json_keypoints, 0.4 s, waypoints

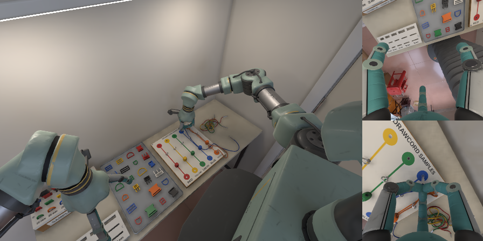R 539 -349 812, 11 9 -99, 17 -98 -7, 0, tips 0 -8 134, 6 5 134, -6 4 133. L 405 171 1070, 0 0 -100, 0 -100 0, 142, tips 0 82 147, 71 -41 147, -71 -41 147. Base. Camera 159 149 1537, 43 -54 -73, -78 -62 -1
{"right": {"points": [526.1, -360.0, 930.8, 537.1, -339.4, 812.7, 540.5, -359.1, 811.3], "thumb": [0.0, -7.8, 134.1], "index": [6.2, 4.5, 134.2], "middle": [-6.0, 4.1, 133.5]}, "left": {"points": [405.1, 170.8, 1190.5, 404.8, 89.9, 1070.4, 404.8, 252.0, 1070.6], "thumb": [0.0, 82.0, 146.6], "index": [71.1, -41.1, 146.5], "middle": [-71.1, -41.0, 146.5]}, "base": [0.0, 0.0, 0.000]}

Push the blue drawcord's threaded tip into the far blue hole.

{"right": {"points": [525.4, -360.6, 928.7, 536.4, -339.9, 810.6, 539.8, -359.9, 809.2], "thumb": [0.0, -2.3, 130.1], "index": [0.8, 0.4, 129.9], "middle": [-0.6, 0.2, 129.4]}, "left": {"points": [405.3, 170.8, 1190.4, 405.0, 89.9, 1070.3, 404.9, 252.0, 1070.5]}}
